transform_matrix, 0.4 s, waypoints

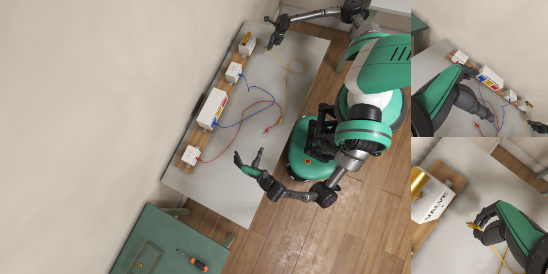R 519 -400 76, 29 56 -78, -4 -81 -59, 7, tips 15 37 123, 23 60 125, 6 58 124, -10 43 56, -22 42 51. L 477 361 360, 21 -91 -36, -92 -31 25, 96, tips 15 12 123, 21 -106 124, 4 -106 125, -13 -107 122, -28 -104 102. Base. Camera 399 592 1402, 26 -23 -94, -94 -26 -20
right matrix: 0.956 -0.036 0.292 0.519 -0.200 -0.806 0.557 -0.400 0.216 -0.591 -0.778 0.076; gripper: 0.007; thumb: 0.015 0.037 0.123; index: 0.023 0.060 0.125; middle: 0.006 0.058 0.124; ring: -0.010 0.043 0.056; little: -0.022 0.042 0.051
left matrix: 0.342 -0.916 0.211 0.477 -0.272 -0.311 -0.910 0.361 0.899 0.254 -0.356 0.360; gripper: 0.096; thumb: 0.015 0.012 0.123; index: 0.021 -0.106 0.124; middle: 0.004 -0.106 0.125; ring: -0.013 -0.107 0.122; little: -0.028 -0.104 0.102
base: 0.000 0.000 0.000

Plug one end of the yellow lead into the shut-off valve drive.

right matrix: 0.959 -0.252 0.128 0.567 -0.281 -0.809 0.515 -0.401 -0.027 -0.530 -0.847 0.063; gripper: 0.000; thumb: 0.017 0.049 0.119; index: 0.022 0.052 0.122; middle: 0.006 0.054 0.122; little: -0.021 0.042 0.051
left matrix: 0.343 -0.916 0.211 0.478 -0.272 -0.311 -0.911 0.362 0.899 0.255 -0.355 0.360
